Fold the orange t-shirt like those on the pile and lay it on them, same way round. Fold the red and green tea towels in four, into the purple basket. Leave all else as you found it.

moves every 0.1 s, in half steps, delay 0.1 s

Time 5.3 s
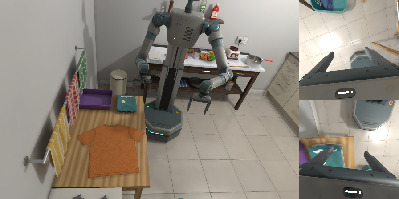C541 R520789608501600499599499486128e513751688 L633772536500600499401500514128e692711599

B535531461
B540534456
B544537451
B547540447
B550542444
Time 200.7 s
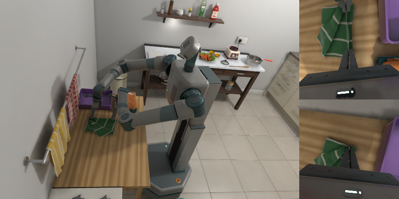C541 R422807528478596481488517598018e476729615 L464807530475595480488518598018e498734461

L504498498
L504498498502500500500
R502496502502500500500 L502498500504500502500
R502496508506500502500e494490494 L500498506506500502500
R501496514508500502500 L501500514508500502500
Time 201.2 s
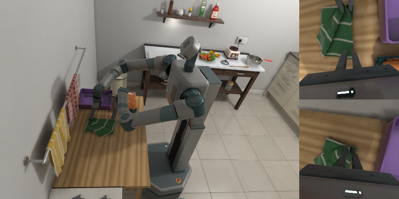C541 R422807528478596481488517598018e476729615 L464807530475595481488517598018e498734461

R499496524510500502500 L499500526510500502500
R498498536510500502500 L498502536510500502500
R498500542510500502500 L498500542510500502500
R498500540510500502500 L498500540510500502500
R497492532512500501500 L498492534512500501500
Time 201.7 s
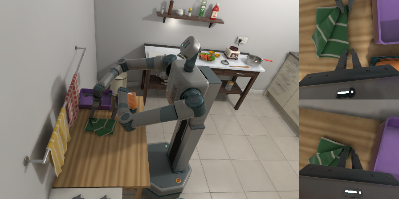C541 R421807534477597487488510599018e476727617 L463808536474596487488511599018e499735462

R499478524514500501500 L499480526514500501500e496494498
R499466516512500501500 L499468518514500501500
R500460510510500502500 L501462512512500501500
R502460504 L502460504508500502500
R504462498504500500500 L502462498
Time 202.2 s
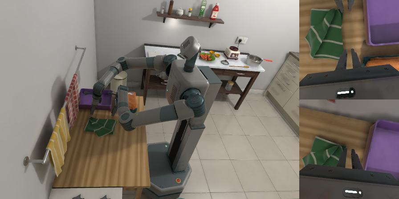C541 R420803539476597495488502599018e475724617 L463804542473596495488501599018e498735462

R504462492 L504462490
R503464484 L503464484
R503468482 L505466482
R503472482 L505474482
R503480486 L503482486
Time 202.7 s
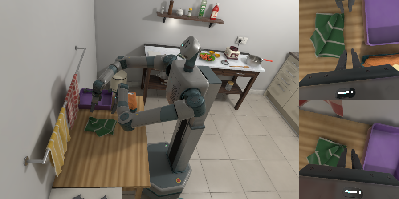C541 R420795538476597497488500599018e473720616 L463796540473596497488500599018e497732459

hold
L502494496
hold
hold
R502496500500500502522 L499498486500500498509
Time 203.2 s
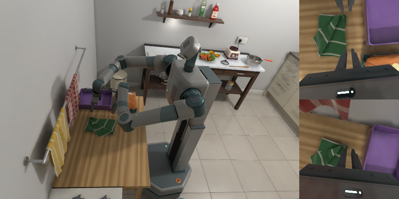C541 R420793536476597497488500599018e473719615 L463794539473596497488500599018e497731457

R502494500 L495498472500500496500
R502492502 L490498448502500492500
R500490502 L485496431501500488500e501490440
R498488502 L480496417501500486500e501484432
R498488502 L478496415501500484500
